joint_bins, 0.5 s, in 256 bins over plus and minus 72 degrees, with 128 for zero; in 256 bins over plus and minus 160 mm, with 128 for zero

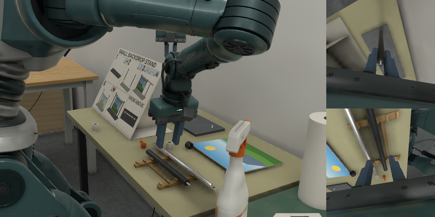R joints 85 57 -119 131 -113 54 -10, 297 -160 90, 0 25 -97, -100 1 0, 36. L joints 85 38 -89 60 88 -86 -105, 588 313 187, -1 0 -100, 80 -60 -1, 15. Torso joints 348. Base. Camera -161 -911 465, 48 82 -31, 86 -50 2

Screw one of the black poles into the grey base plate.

128 128 128 128 128 128 128 83 127 129 131 130 126 127 55 22 128 128 128 128
